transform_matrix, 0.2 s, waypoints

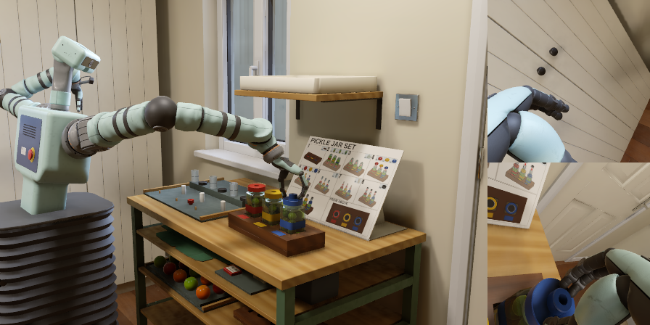R 478 -686 159, 0 0 -100, 51 -86 0, 34, tips 12 16 104, 20 63 105, 6 62 105. L 305 468 346, 0 -1 -100, -41 -91 1, 81, tips 13 10 103, 18 -89 104, 3 -90 105. Base. Camera -505 -1668 525, 62 76 -19, 77 -63 -1
right matrix: 0.859 0.512 0.004 0.478 0.512 -0.859 -0.001 -0.686 0.003 0.003 -1.000 0.159; gripper: 0.034; thumb: 0.012 0.016 0.104; index: 0.020 0.063 0.105; middle: 0.006 0.062 0.105
left matrix: 0.911 -0.413 0.000 0.305 -0.413 -0.911 -0.007 0.468 0.003 0.006 -1.000 0.346; gripper: 0.081; thumb: 0.013 0.010 0.103; index: 0.018 -0.089 0.104; middle: 0.003 -0.090 0.105
base: 0.000 0.000 0.000

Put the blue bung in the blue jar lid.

right matrix: 0.859 0.511 0.001 0.486 0.511 -0.859 -0.001 -0.673 0.000 0.001 -1.000 0.179; gripper: 0.040; thumb: 0.012 0.014 0.104; index: 0.020 0.066 0.105; middle: 0.005 0.064 0.105
left matrix: 0.908 -0.420 -0.002 0.305 -0.420 -0.908 -0.002 0.467 -0.001 0.003 -1.000 0.346
